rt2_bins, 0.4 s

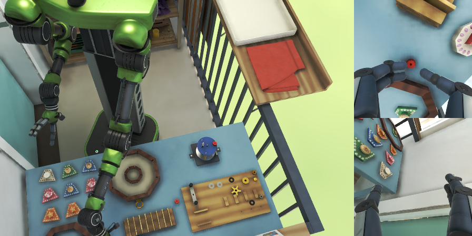R 392 -169 153, 99 7 -15, 16 -26 95, 126, tips 0 -75 146, 12 74 147, -12 74 147. L 736 268 30, -1 0 -100, 66 75 -1, 24, tips 0 21 130, 12 -20 131, -12 -20 131. Base. Camera 851 584 1674, -44 -9 -89, -27 96 3

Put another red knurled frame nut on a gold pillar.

0 128 128 128 128 128 128 0 128 128 128 128 128 128 128 128 128 127 129 128 128 128 128 208 128 128 128 128 128 128 128 128 128 128 128 128
